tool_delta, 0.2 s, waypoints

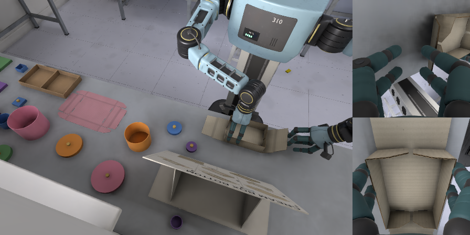R 248 736 453, 0 100 0, 34 0 94, 107, tips 19 -62 131, 19 61 131, -19 61 131, -19 -62 131. L 458 726 376, -54 82 20, -77 -57 28, 26, tips 18 21 131, 19 -21 131, -19 -22 131, -19 21 131. Base. Camera 781, -1 82 57, 100 1 0

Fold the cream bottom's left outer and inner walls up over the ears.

R500500501500500500485t500512503i500478504m500475504r500522503 L500537507500500500501t500500500i500500500m500500500r500500500 B500500500
